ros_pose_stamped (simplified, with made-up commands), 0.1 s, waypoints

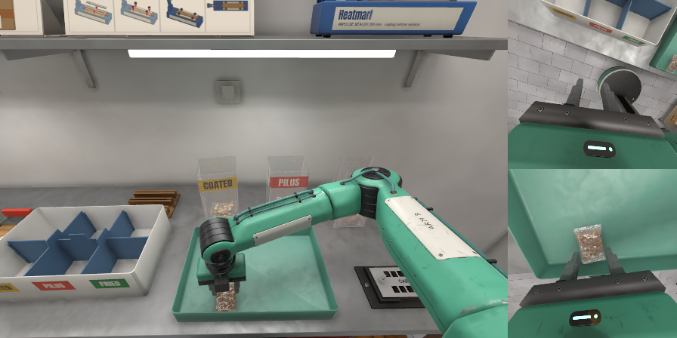R 418 22 868, 0 -1 -100, -5 -100 1, 48. L 329 471 1125, 15 0 -99, 2 -100 0, 36. Base. Head -9 34. Camera 141 -11 1440, 81 -12 -57, -15 -99 0
right_pose: {position: {x: 0.4184, y: 0.0222, z: 0.8679}, orientation: {x: 1.000, y: -0.024, z: 0.002, w: 0.003}}
right_gripper: {position: 0.0484}
left_pose: {position: {x: 0.3291, y: 0.4712, z: 1.1251}, orientation: {x: 0.997, y: 0.009, z: 0.073, w: 0.001}}
left_gripper: {position: 0.0356}
base: {forward: 0.0000, left: 0.0000, turn_left: 0.000}
head: {pan: -0.150, tilt: 0.601}

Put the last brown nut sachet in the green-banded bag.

right_pose: {position: {x: 0.4183, y: 0.0220, z: 0.8235}, orientation: {x: 1.000, y: -0.021, z: 0.002, w: 0.002}}
left_pose: {position: {x: 0.3289, y: 0.4705, z: 1.1255}, orientation: {x: 0.997, y: 0.012, z: 0.075, w: -0.001}}
base: {forward: 0.0001, left: -0.0001, turn_left: 0.000}
head: {pan: -0.139, tilt: 0.601}
